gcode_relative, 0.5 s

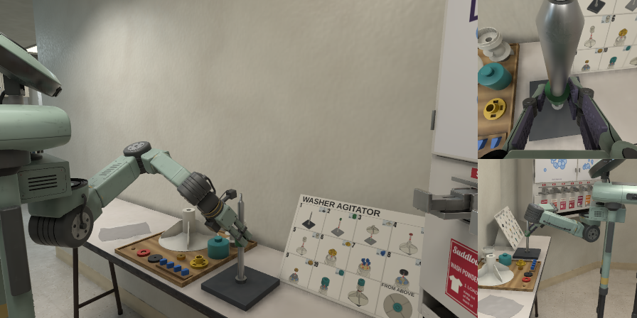R 661 -200 917, 68 0 -73, 0 -100 0, 36. Base. Camera 7 -867 1305, 69 71 -16, 72 -70 0

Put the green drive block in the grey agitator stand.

G91 G1 X0.0 Y0.1 Z-93.7 A0.0 B0.0 C0.0 S26.1
